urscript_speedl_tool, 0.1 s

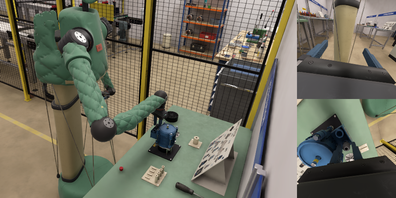R 123 878 1279, 0 100 -1, -70 0 72, 31. L -403 1040 1885, -52 -4 -86, -85 11 51, 110. Base. Camera 1036, 3 47 88, 100 -7 0

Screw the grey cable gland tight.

speedl(in_tool([0.000, -0.002, 0.007, 0.03, 0.02, -2.06]), a=5) # right
rq_move(182) # right
speedl(in_tool([0.000, 0.000, 0.000, 0.00, 0.00, 0.00]), a=5) # left
rq_move(0) # left
set_base([0.000, 0.000, 0.00])
